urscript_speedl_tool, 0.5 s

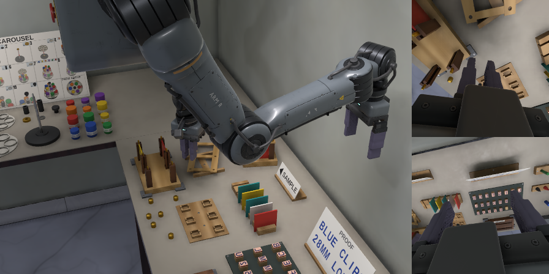R 352 667 1005, 0 100 0, 29 0 -96, 94. L -78 917 1330, 0 100 0, 90 0 -44, 18. Base. Camera 1035, -1 54 84, 100 3 0

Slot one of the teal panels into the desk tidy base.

speedl(in_tool([0.000, 0.000, 0.000, 0.00, 0.00, 0.00]), a=5) # right
rq_move(0) # right
speedl(in_tool([0.000, 0.182, 0.012, 0.00, 0.00, 0.71]), a=5) # left
rq_move(207) # left
set_base([0.000, 0.000, 0.000])
